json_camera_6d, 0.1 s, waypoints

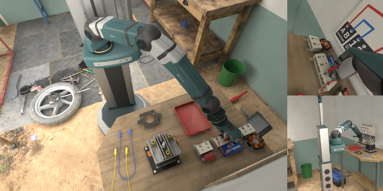R 391 203 756, 12 64 76, 80 39 -45, 9, tips 15 30 125, 15 63 125, 6 44 78. Base. Camera 1631, -5 -57 -82
{"arm": {"position": [0.391, 0.203, 0.756], "rotation": [0.589, -0.661, 0.465, 0.800, 0.393, -0.454], "gripper": 0.009, "thumb": [0.015, 0.030, 0.125], "index": [0.015, 0.063, 0.125], "middle": [0.006, 0.044, 0.078]}, "base": [0.000, 0.000, 0.000]}

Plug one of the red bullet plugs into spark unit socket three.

{"arm": {"position": [0.392, 0.201, 0.756], "rotation": [0.580, -0.661, 0.477, 0.807, 0.385, -0.448], "gripper": 0.009, "thumb": [0.015, 0.028, 0.125], "index": [0.015, 0.064, 0.125], "middle": [0.006, 0.044, 0.078]}, "base": [0.000, 0.000, 0.000]}
